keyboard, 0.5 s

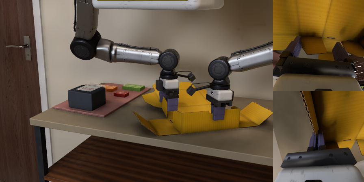R 286 397 1069, 0 100 -1, -23 1 97, 3. L 123 389 1194, 0 100 2, 21 2 -98, 94. Base. Camera 451, 0 27 96, 100 0 0

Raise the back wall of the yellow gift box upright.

R> x3 L> d7 r22 s32 k1 x20
